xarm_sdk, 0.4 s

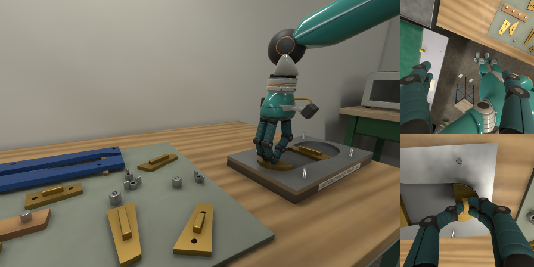R 345 -490 894, 0 2 -100, 24 97 2, 6, tips 0 -14 144, 12 9 146, -12 9 146. L 327 330 1317, 0 0 -100, 0 -100 0, 126, tips 0 75 145, 12 -74 147, -12 -74 147. Base. Head -46 16. Camera 173 -67 1070, 67 -69 -28, -72 -70 0
right.set_servo_cartesian([345.5, -490.2, 893.7, 178.6, -0.1, 166.1])
right.set_gripper_position(40)
right.move_thumb(0.0, -14.0, 143.9)
right.move_index(11.5, 9.1, 145.8)
right.move_middle(-11.5, 9.0, 145.8)
left.set_servo_cartesian([327.1, 329.5, 1317.2, 179.8, -0.2, 0.0])
left.set_gripper_position(850)
left.move_thumb(0.0, 75.1, 145.5)
left.move_index(11.5, -74.1, 146.5)
left.move_middle(-11.5, -74.1, 146.5)
base.move(0.0, 0.0, 0.0)
head.move(-45.8, 16.1)

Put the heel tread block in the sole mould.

right.set_servo_cartesian([345.4, -489.0, 885.6, 178.5, -0.1, 166.1])
right.set_gripper_position(0)
right.move_thumb(0.0, -7.9, 141.9)
right.move_index(11.5, 4.1, 143.8)
right.move_middle(-11.5, 4.0, 143.8)
left.set_servo_cartesian([326.8, 329.9, 1317.2, 179.8, -0.2, 0.0])
base.move(0.0, 0.1, 0.0)
